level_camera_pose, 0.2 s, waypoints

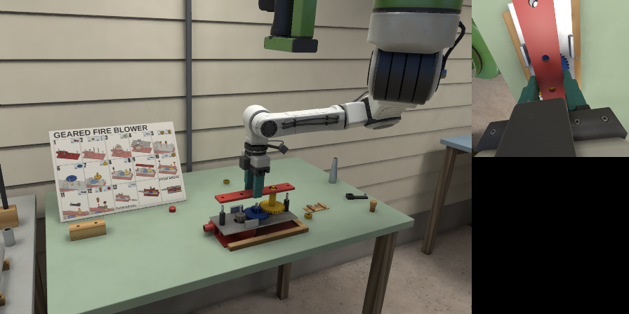R 71 470 1026, 0 100 0, -45 0 89, 42. Base. Camera 609, 1 33 94, 100 -4 0
R518617506500600500455500589042 B500500500

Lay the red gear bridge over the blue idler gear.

R518619506500600500455500589030
